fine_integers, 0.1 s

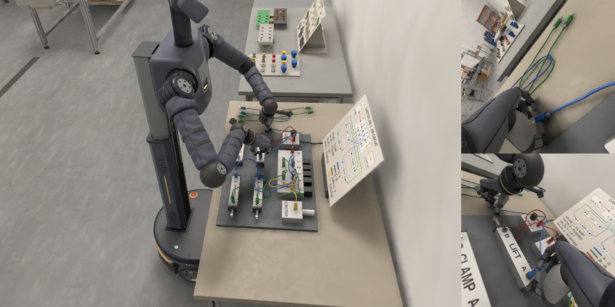R 365 -59 77, 3 6 -100, 82 57 6, 0, tips 17 37 105, 19 55 108, 7 45 63, -10 43 56, -22 42 51. L 362 227 -2, -17 -8 -98, 1 -100 8, 13, tips 17 -27 106, 18 -66 107, 7 -43 74, -10 -40 66, -21 -39 60. Base. Camera 508 -1379 1250, -16 73 -66, 98 17 -4
36460,-5921,7651,14451,27848,1115,0,1696,3702,10540,1872,5511,10751,688,4469,6281,-977,4307,5627,-2185,4156,5130,36158,22668,-177,30469,76,-2655,1255,1748,-2699,10623,1768,-6584,10734,660,-4325,7389,-975,-4022,6581,-2142,-3890,5953,0,0,0

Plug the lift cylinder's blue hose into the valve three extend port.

36461,-6151,6791,14488,27856,1047,33,1895,4551,10239,2023,4758,10396,685,4479,6322,-1026,4275,5649,-2120,4176,5178,36223,22663,-266,30442,72,-2665,568,1747,-3141,10622,1766,-6123,10741,660,-4352,7310,-979,-4032,6543,-2122,-3886,5958,-1,1,-2
